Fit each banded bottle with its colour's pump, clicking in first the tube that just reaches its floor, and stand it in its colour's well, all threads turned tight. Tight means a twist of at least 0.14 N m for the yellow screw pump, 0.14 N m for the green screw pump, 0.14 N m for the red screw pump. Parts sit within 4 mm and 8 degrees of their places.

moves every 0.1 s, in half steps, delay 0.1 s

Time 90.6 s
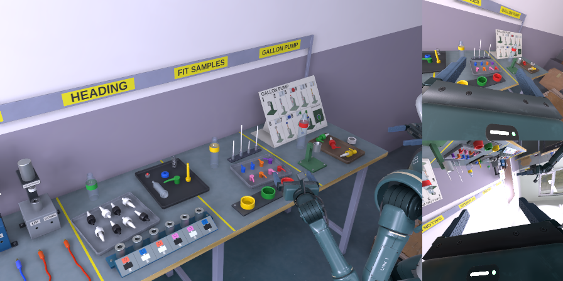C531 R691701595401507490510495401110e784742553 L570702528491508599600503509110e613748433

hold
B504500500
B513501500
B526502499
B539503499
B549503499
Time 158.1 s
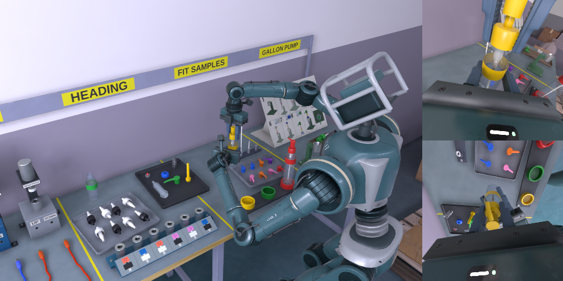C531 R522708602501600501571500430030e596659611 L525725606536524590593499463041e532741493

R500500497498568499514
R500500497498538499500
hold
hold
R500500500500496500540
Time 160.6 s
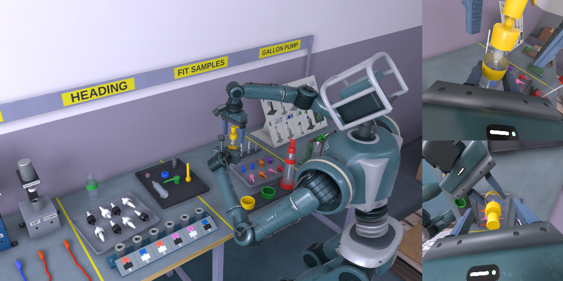C531 R522708602501600500426501567087e596665613 L525725606536524590593500463041e531741494

R500500500499392502500
R500502500497392500500e500502500
R499500502500394500500
R500498500502392501500
R500500500500390500500
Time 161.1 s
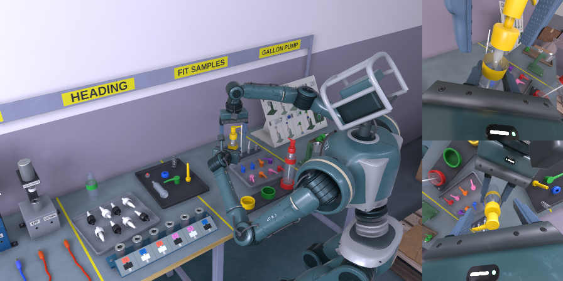C531 R522708602501600500402501481087e595665612 L525725606536524590593499463041e532741494

R500500500497392500460e500502500
R500500500497392500460
R500500500499394502460
R500500500500408500465
R500500500500430500500e503498500
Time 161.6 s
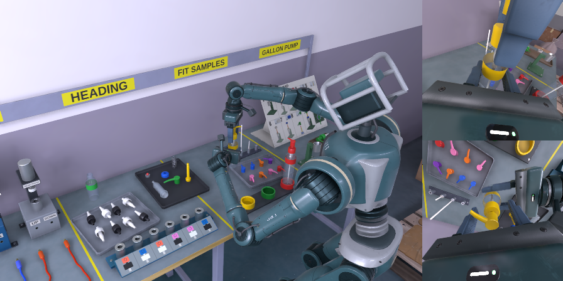C531 R522708602501600500474500403062e595667613 L525725606536524590593500463041e531741494

R500500500500462500500
R500500500
hold
R500500500500500500484
R500500500
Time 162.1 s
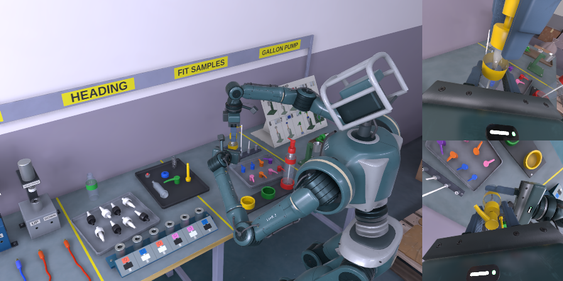C531 R522708602502600500498500400040e595667612 L525725606536524590593500463041e531741494

hold
hold
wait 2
R501500498499528502500
R501500498500560500500
R500500500500584500500 L499500502500500500500
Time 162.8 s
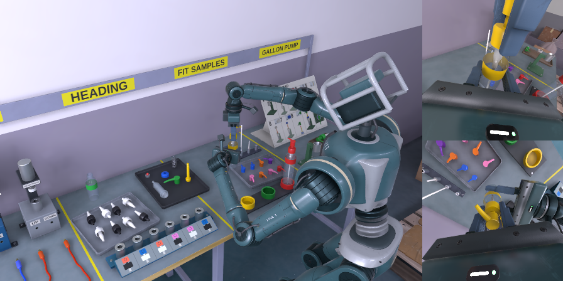C531 R522708602501600501495501400030e595667613 L525725606536524590593500463041e531741494

R498500499500600500500e501494498
R501500498500606500500
R501500498500610500500
R501500498500610500500e500496500
R501500498500610497500
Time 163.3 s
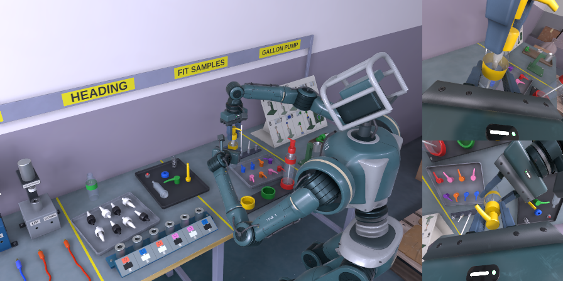C531 R522708602501600501420501440030e595666613 L525724606536524590593500463041e531741494

R501500498498610499500
R501500498500610500500e500492500
R501500498501610498500
R501500498500610497500
R501502498498608499500e500496500
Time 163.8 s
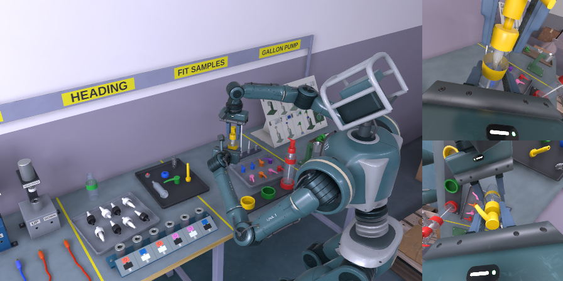C531 R522708602500600501413500549030e596665613 L525724606536524590593500463041e532741494

R501502498498610499500
R501500498500610497500
R500500497500610497500e500494493
R501500498500608500500
R501500498500610500500
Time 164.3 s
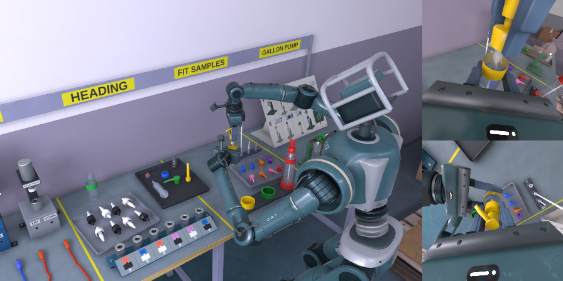C531 R522709602501600501498499600030e596664612 L525725606536524590593499463041e532741494

R501500498498610499500e500494497
R500502497498610499500
R500500497500608500500
R501500498500610500500e501492498
R500500500500610500500
